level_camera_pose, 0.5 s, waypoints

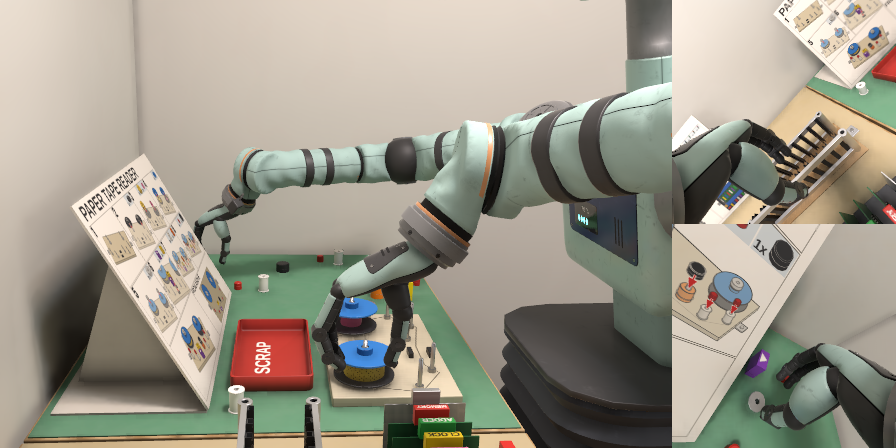R -228 380 1214, 0 100 0, -91 0 42, 33, tips 13 17 105, 18 62 105, 3 62 105. L 35 264 556, 0 100 0, 100 0 8, 35, tips 12 -15 105, 18 -63 105, 4 -63 105. Base. Camera 438, 1 25 97, 100 -3 0
R443595554500600500409500542033t500500500i500500500m500500500 L509566389500600500600500508035t500500500i500500500m500500500 B500500500

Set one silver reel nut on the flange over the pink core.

R443605553500600500409500542034
